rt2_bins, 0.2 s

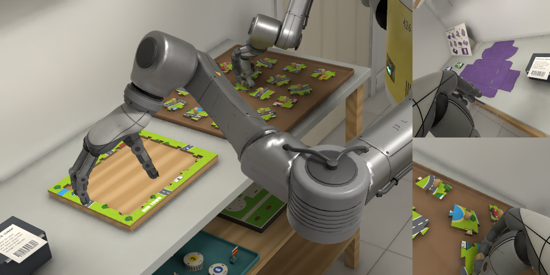R 374 -640 818, 0 0 -100, 37 -93 0, 1, tips 18 39 123, 19 64 124, 7 47 80, -11 44 71. L 694 222 1112, -1 0 -100, -97 -26 1, 104, tips 9 10 133, 25 -112 135, 6 -113 135, -11 -113 131. Base. Camera 570 1200 1764, -3 -85 -52, -99 9 -10

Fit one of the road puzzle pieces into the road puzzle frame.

0 129 128 136 128 128 134 255 128 129 127 128 127 127 128 128 126 128 128 127 128 128 128 128 128 128 0 128 128 128 128 128 128 128 128 128 128 128 128 128 128 128
